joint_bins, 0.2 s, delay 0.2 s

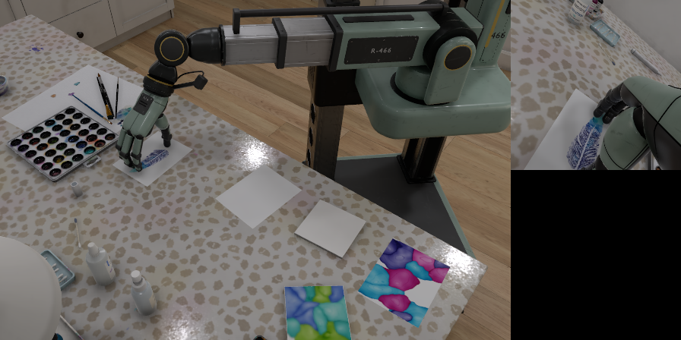R joints 84 94 92 91 25 -66 -48, 196 -647 15, -2 -3 -100, 75 -66 1, 75, tips 15 2 125, 21 92 126, 4 91 126, -12 92 122. Torso joints 415. Camera 962 -467 711, -70 4 -71, 8 100 -2

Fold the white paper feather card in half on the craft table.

128 127 128 128 128 129 128 149 128 136 128 128 123 128 128 126 127 128 126 128 128
